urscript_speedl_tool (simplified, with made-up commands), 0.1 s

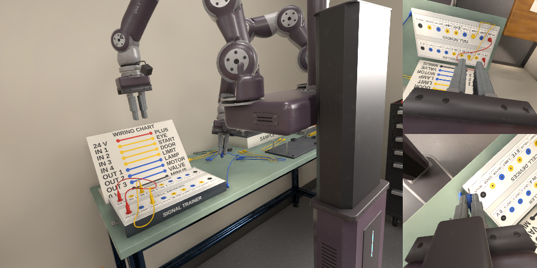R 53 267 830, -21 88 -43, -97 -25 -4, 11. L -208 68 689, 1 100 1, -82 1 -58, 18. Base. Camera 1240, -3 22 98, 99 12 0

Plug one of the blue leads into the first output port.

right: speedl(in_tool([-0.020, 0.130, 0.010, 0.02, -0.75, -1.12]), a=5)
right: rq_move(255)
left: speedl(in_tool([0.000, 0.000, 0.000, 0.00, 0.00, 0.00]), a=5)
left: rq_move(205)
set_base([0.000, 0.000, 0.00])
